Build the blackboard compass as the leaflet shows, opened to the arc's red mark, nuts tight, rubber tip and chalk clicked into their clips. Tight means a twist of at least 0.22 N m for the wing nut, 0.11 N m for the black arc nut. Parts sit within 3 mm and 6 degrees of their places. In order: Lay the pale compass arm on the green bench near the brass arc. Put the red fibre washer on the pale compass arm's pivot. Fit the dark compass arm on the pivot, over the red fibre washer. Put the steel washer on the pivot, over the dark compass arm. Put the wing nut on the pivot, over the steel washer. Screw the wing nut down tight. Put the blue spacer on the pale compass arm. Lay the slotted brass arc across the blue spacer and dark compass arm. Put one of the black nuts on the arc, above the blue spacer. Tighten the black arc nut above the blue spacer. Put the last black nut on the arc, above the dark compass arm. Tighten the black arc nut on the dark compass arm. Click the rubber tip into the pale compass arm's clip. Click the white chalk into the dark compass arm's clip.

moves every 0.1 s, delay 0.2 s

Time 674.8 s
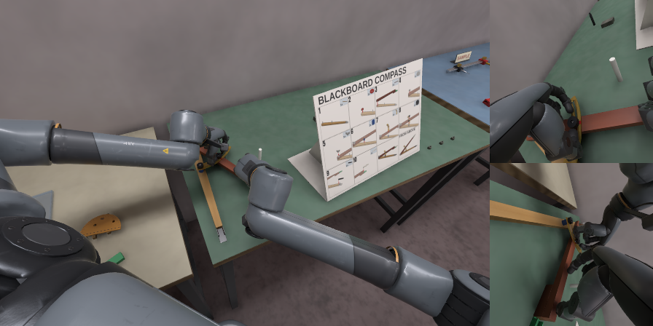C549 R507631348534584542431492572035t517511624i527582625m506544575r487540567e582598263 L477635374500600499472499404016t517476607i526431609m506456574r487460566e396556308 E525549

L500503502500501500500
L500505502t500498500i500503500
Rt506501501 Lt500497500i499505500
Ri500499501 Lt500497500
Lt500497500i499505500
Lt500497500i499505500
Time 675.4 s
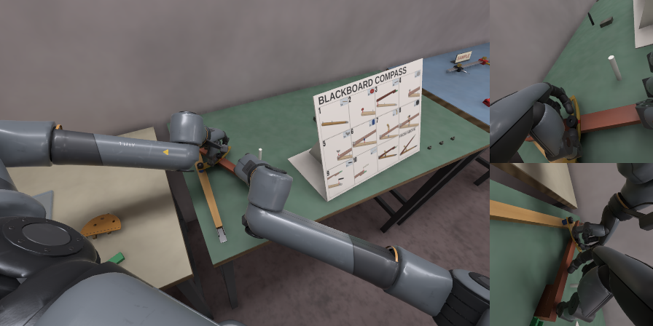C549 R507631348534584541431493572035t517511623i527582624m506544575r487540567e582598263 L477636374500600500471500404012t517474607i526435609m506456574r487460566e396556308 E525549

Lt500497500i499505500
Lt500502500i499505500
Lt500500499i500502499
Lt501496498i500504497m500500498r500500498
Lt501494498m500500497r500500497
Lt501496499i500502498m500500497
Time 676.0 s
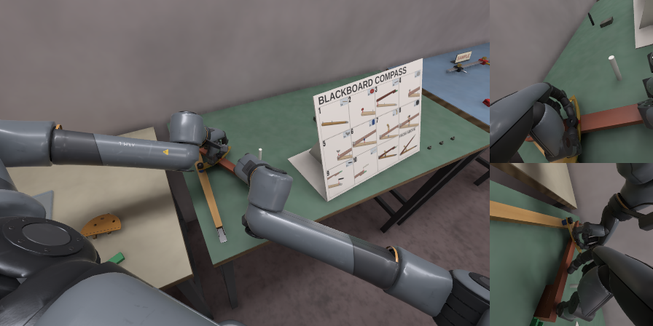C549 R507631348534584542431492572035t517511624i527582625m506544575r487540567e582598263 L477636374500600500471500404008t517473607i525441609m506456574r487460566e396556308 E525549

Rt506501500 L501501501i500504498m500500497r500500497
L501501502500502500500t501497499m500500497r500500497
L501501502500510500500m500500497
Rt506500500i500501500 L502501502500519500500i500505498m500500497r500500497
L503501502500529500500t500496499m500500497
